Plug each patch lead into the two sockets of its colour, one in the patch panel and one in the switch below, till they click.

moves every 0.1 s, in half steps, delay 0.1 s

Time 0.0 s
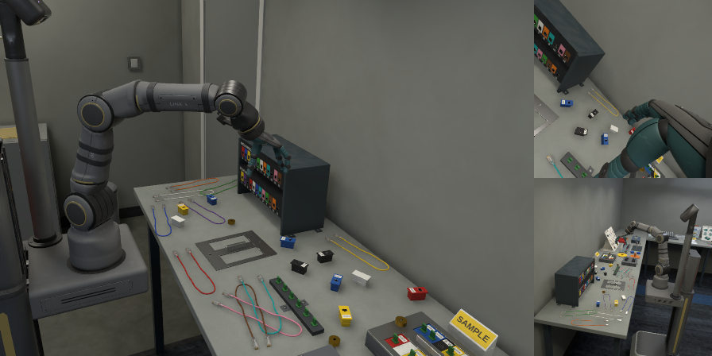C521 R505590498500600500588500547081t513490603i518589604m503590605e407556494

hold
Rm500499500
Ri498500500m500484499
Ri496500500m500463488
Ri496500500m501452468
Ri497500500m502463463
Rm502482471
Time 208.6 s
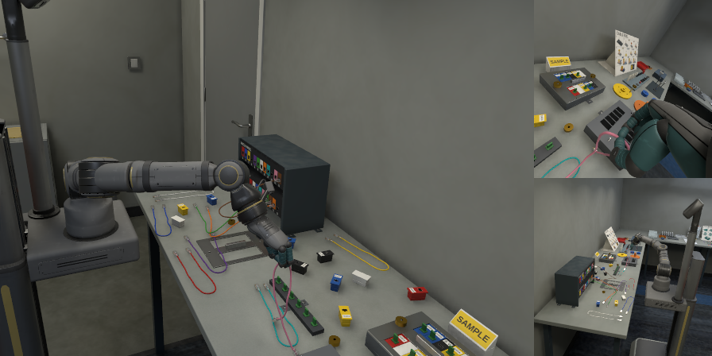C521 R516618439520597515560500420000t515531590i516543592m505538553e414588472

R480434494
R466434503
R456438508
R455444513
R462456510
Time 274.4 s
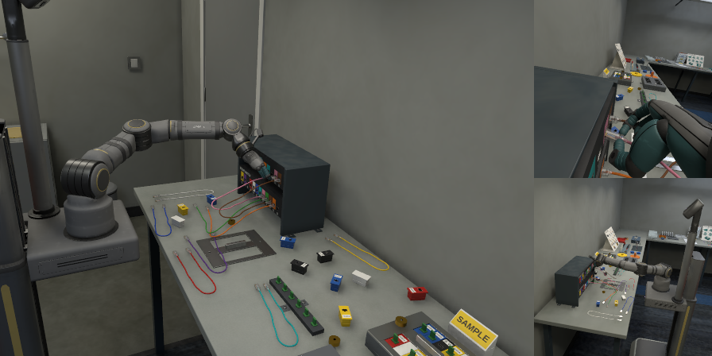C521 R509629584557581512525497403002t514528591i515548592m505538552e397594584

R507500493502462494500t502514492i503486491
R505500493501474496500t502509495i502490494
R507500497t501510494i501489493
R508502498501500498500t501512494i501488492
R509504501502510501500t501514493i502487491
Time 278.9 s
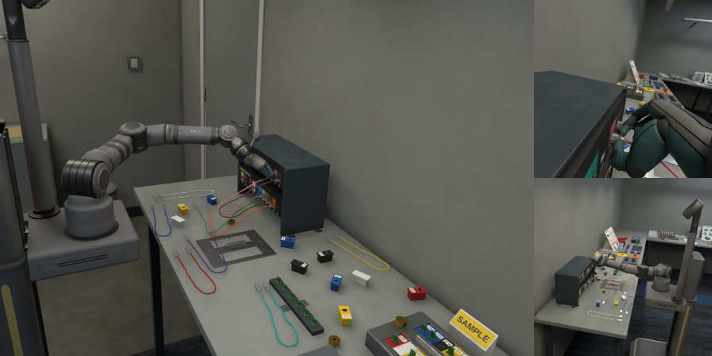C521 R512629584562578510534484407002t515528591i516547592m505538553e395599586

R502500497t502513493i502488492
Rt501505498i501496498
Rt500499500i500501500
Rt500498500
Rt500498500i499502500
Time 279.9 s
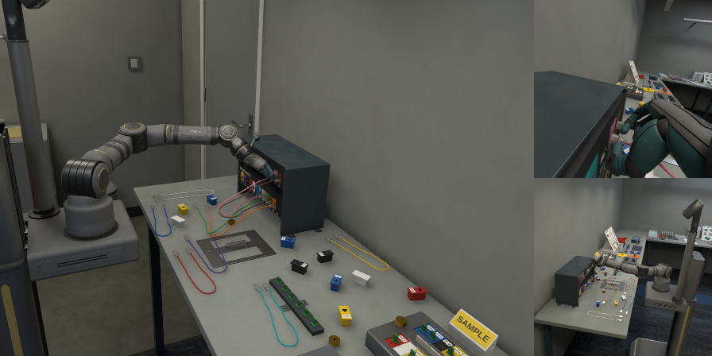C521 R512629584562578509534484407010t515522591i515553592m505537556e395599586

Ri499504500m500500505
hold
Ri499502500
Ri499501501m500500501
hold
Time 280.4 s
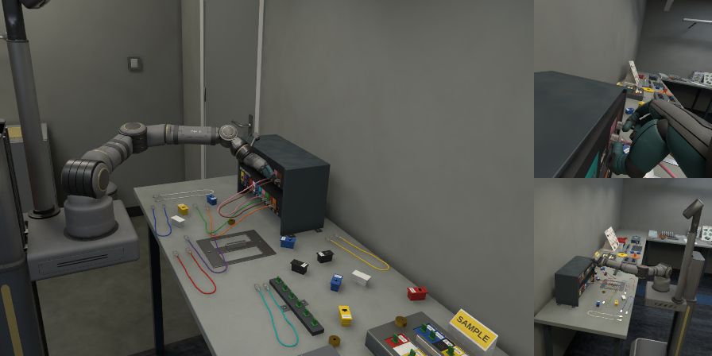C521 R512629584562578509534484407010t515524591i514556591m505537562e395599586

Ri499500501
hold
Ri499500501
R501504498503498492500i499500501
R501506496506494485500i499499501
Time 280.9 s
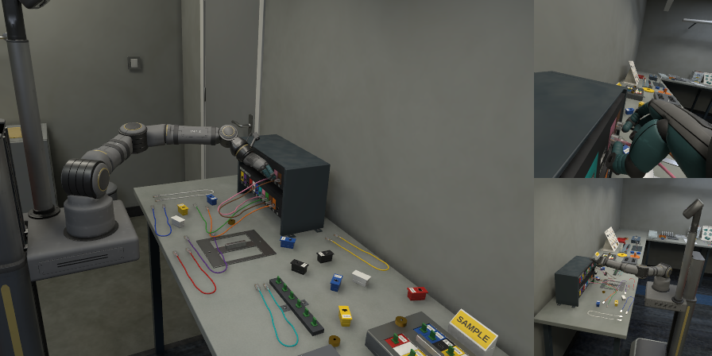C521 R512628584563578509534484407009t515524591i514556591m505536562e395599586

R501506496507492483500
hold
R501506498
hold
hold
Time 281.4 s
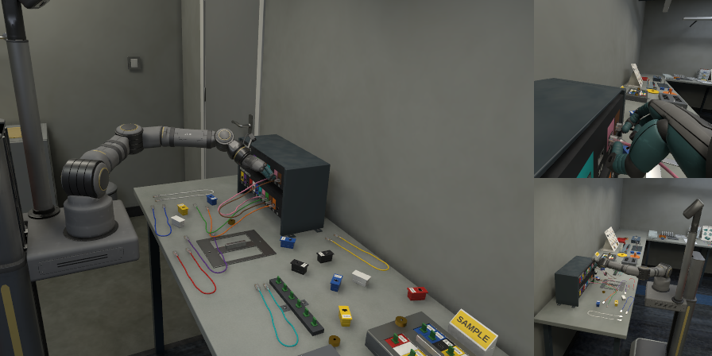C521 R512628583568572513536483408008t515524591i515554592m505536562e392600587

Ri500499501
Rt500504500i500495500
Ri501495500
Rt500504500i501495500
Rt500498500i501495500
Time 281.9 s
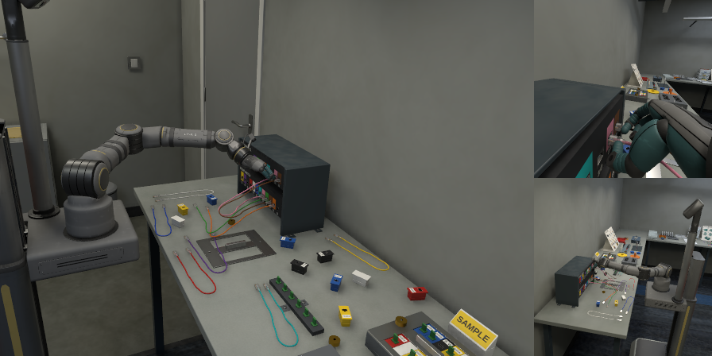C521 R512628583568572513536483408005t515527591i515551592m505536562e391601587

Ri500495500
Ri500495500
Ri500494499
Rt500500499i500496499
Rt500506498i501494497
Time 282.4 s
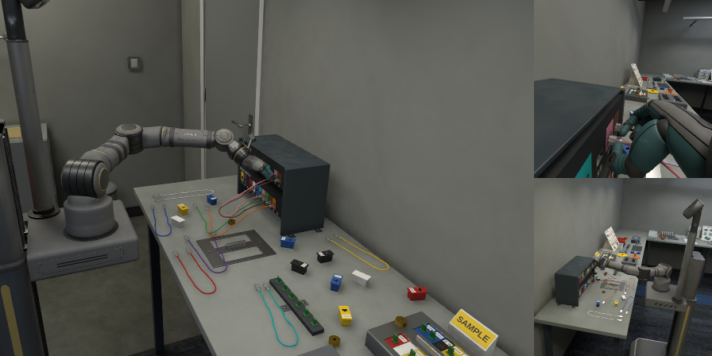C521 R512628583568572513536483408005t515524591i515547593m505536562e392600587

Rt501512495i502489493m500500498
Rt502517492i504485489m500500497
Ri503486490
Rt501517492i502485490m500500497
Rt502517491m500500497
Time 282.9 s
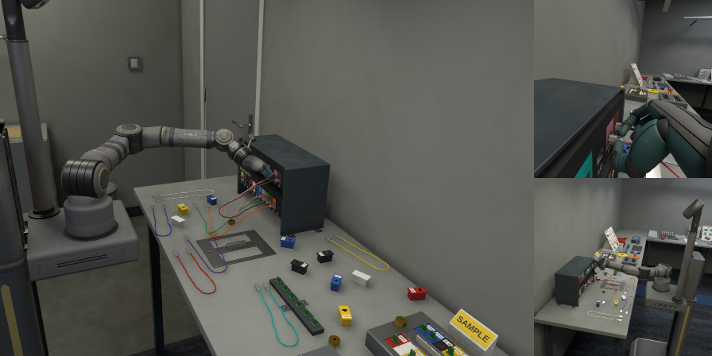C521 R512628583568572514536483408002t514526591i516546592m505536559e391600587

hold
hold
Rm500500497
R504506501t503521487i504481485
R508506503t504522486i505480484
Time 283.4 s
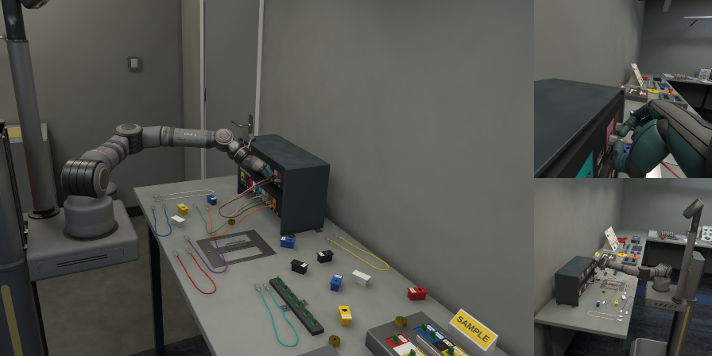C521 R512628583568572514536483408002t514527591i516546592m506537555e391600587

R511508505m500501498
R517510507i505480483
R519510508
hold
hold
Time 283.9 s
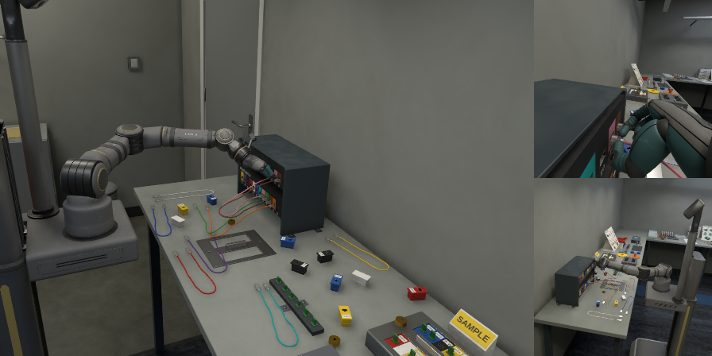C521 R512628584568572514536483408003t514527590i516546592m506538553e393601586

hold
hold
R506510502
R499508497
R496506495
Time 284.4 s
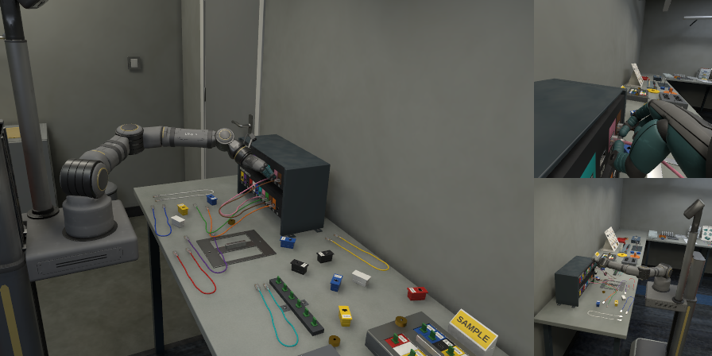C521 R512628584568572514536484408003t514527590i516546592m506538553e392600586

hold
hold
hold
hold
R499506497t503521487i505481485
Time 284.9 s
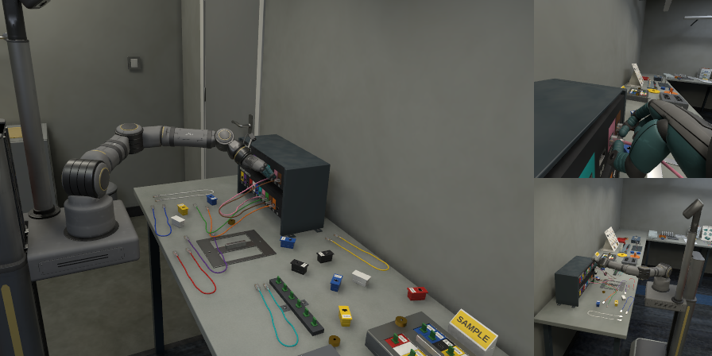C521 R512628584568572514536484408003t515527591i516546592m506538553e392600587

R501506498t502516491i503485490
Rt501506497i501494497
Rt500499500i500501500
Rt500498500
Ri500502500
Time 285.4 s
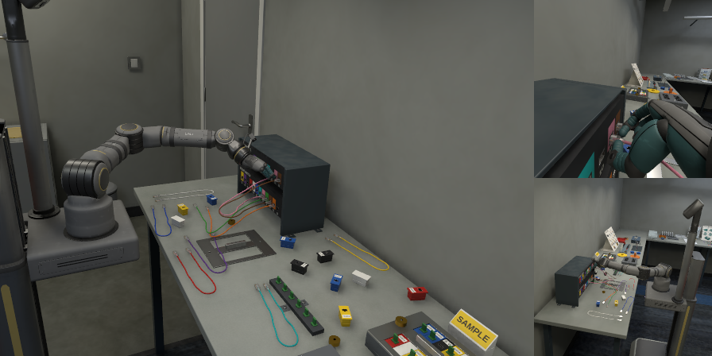C521 R512628583568572514536484408004t515526591i516546592m506538553e392600587

R503504499t499497500i499503500
Rt499495500i499508500m500500501
Rt500498500i499510500m500499505
Rt500501500i498510501m500500505
Ri498508501m500500505
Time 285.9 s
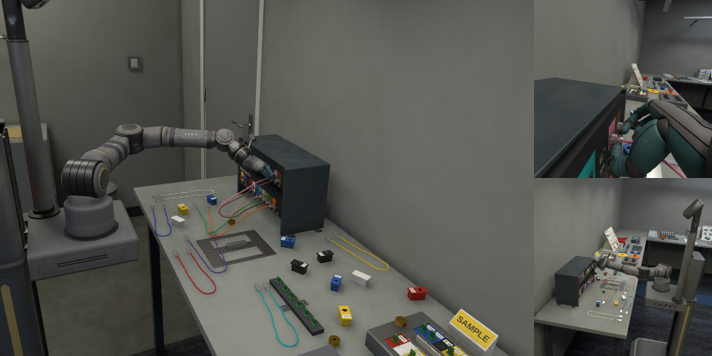C521 R512629584568572514536483408010t514522591i515553590m506537557e392600587

Rt500502500m500500505
hold
Rt500501500m500500503
Ri499504502
hold
hold
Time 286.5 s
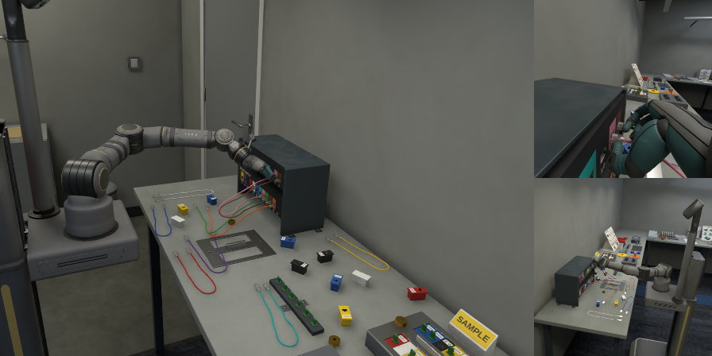C521 R512629584568572514536483408009t514524591i515555591m506537562e392601587

R495490494i499503502
R484476491t500498500i499506502
R466460482
R452450472t500498500i500501500
R445460445501500503500i501497499
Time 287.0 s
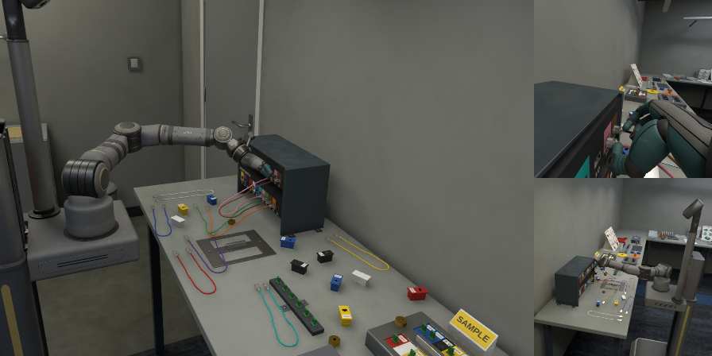C521 R510626583568572514536483408013t514523591i514560593m506537562e389598587

R454478415500500507500
R474506378499498512500
R494526350499498516500
R508540333498498518500
R514546330498500518500
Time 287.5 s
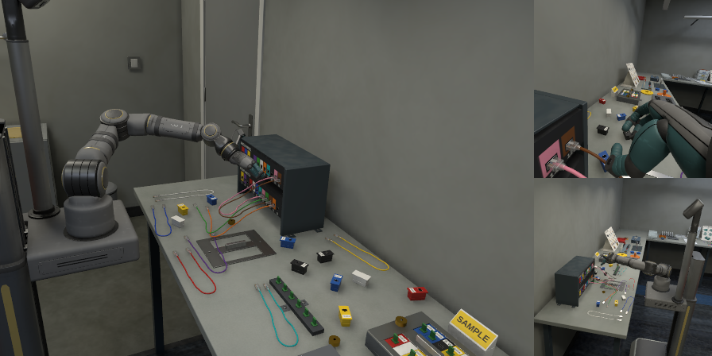C521 R502623562563576514538486409012t514522591i515557592m506537562e384584582

R516546332498500518500
R518546333499500516500
R518546333499498516500
R517546334499498516500
R517544334498498518500
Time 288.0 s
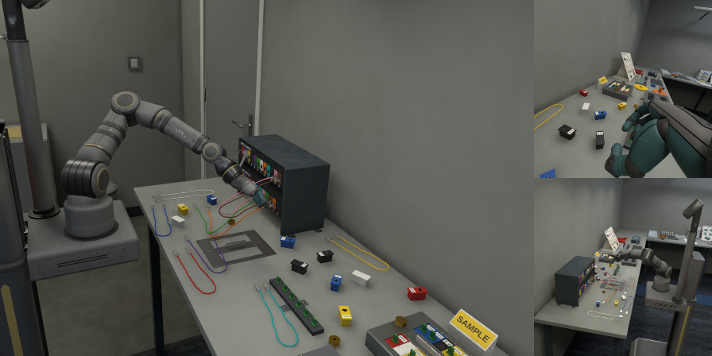C521 R505633528554583514540489409012t514522591i515557592m506537562e402568568

R518544335499498516500
R518542335499498516500
R518542333499500516500
R516542332499500516500
R517544330499500516500
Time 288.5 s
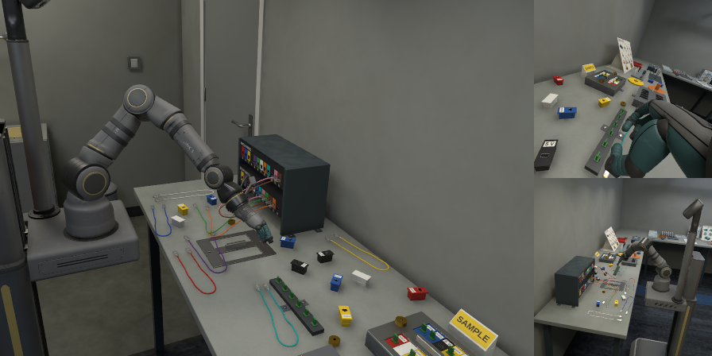C521 R508642498544589513543493410012t514522591i515557592m506537562e416562547

R516546324499498516500
R517546320498498518500
R516548322498500518500
R515548326499500516500
R513546339500500514500
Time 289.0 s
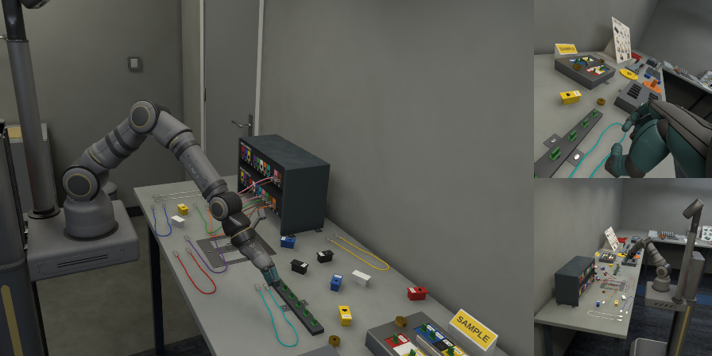C521 R512652460531594512544497410012t514522591i515557592m506537562e430570513

R512542355498500513500
R508534386499500512500
R505524421
R502514455499500504500
hold
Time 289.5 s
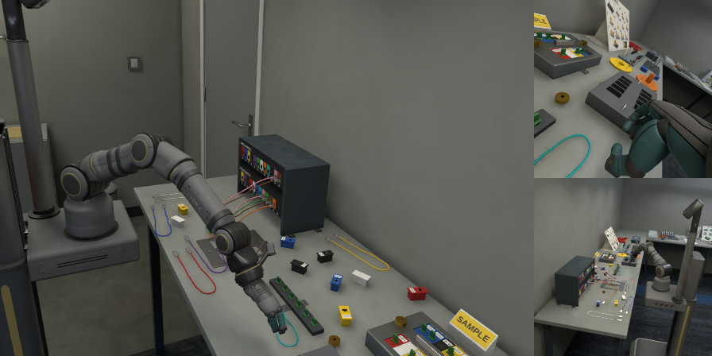C521 R514659435523596512545500411012t514522591i515557592m506537562e434584497

hold
hold
hold
hold
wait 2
R501500503
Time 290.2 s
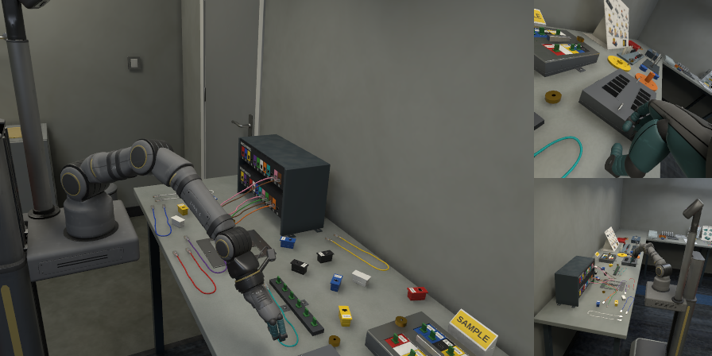C521 R514660434523597512545500411012t514522591i515557592m506537562e434584497

hold
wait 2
R519516515500504500500
R537536530500508500500
R552552541500510500500
R554560542500510500500
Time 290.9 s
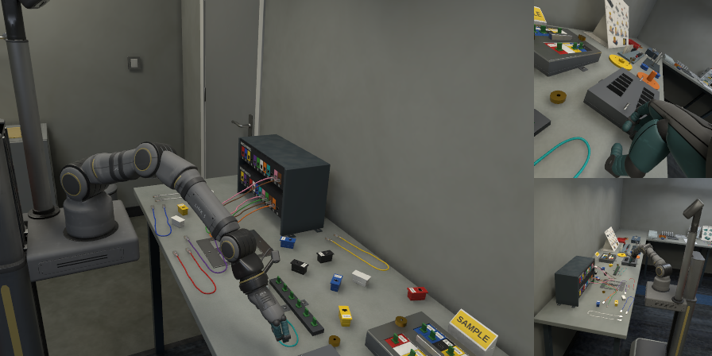C521 R517663436523597511543501410012t514522591i515557592m506537562e436587498

R543558532498508499500
R529556522
R515544510
R507534505
R503520502
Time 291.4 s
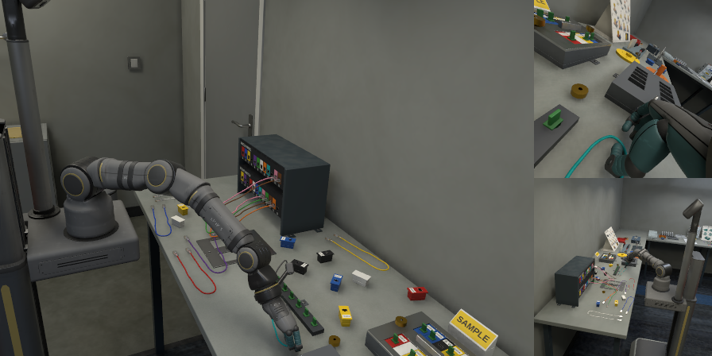C521 R524675441524597510539500408012t514522591i515557592m506537562e441601502

hold
hold
hold
Rt500504500i500495500
hold
Ri500495500
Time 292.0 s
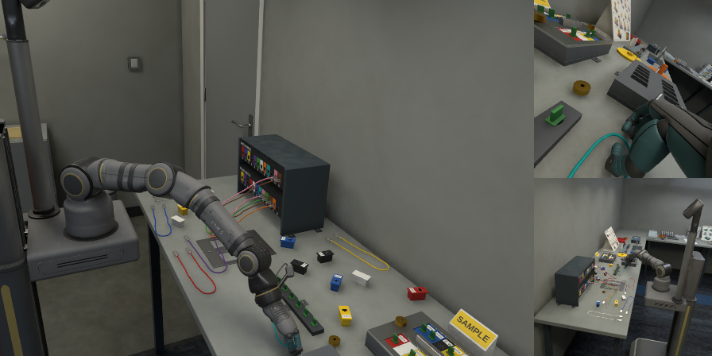C521 R525676442524597510539500408008t515524590i515554592m506537562e441602502

Ri501495500
Rt500502500i501495500
Ri501495500
Rt500502500i500495500
Rt500503500i500495500
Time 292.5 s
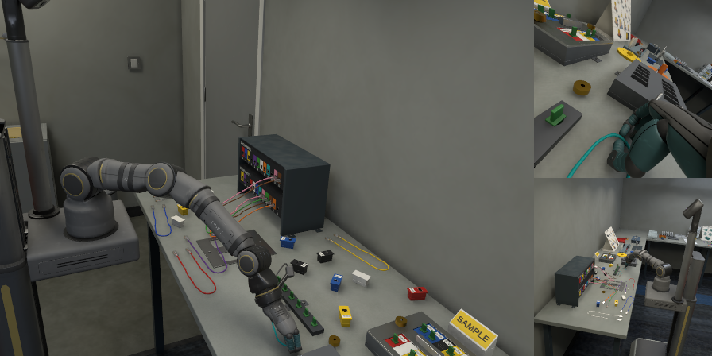C521 R525676442524597510539500408002t515527590i516547592m506537562e441602502

Ri500495500
Rt500504500i501495499
Rt500504500i501496499
Ri501496499
Rt500504500
R500502500t500503499i500496498
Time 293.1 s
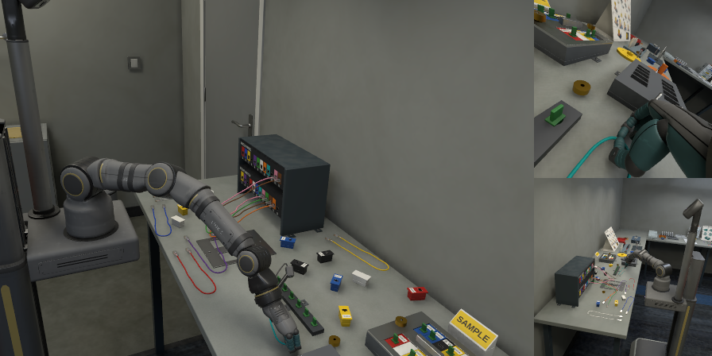C521 R524676442524597510539500408000t515530591i517542592m506537562e441601502

Rt501509495i502491493m500500498
Rt502515491i503486488m500500497
Rt502517490i504485487
Rt502516490m500500497
hold
Rm500500497
